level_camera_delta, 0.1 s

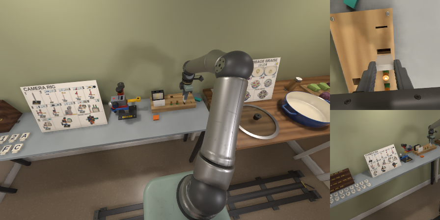R 141 601 636, 0 100 0, 16 0 -99, 30. Base. Camera 720, 0 76 64, 100 0 0

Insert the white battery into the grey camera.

R472465491500500500470 B500500500
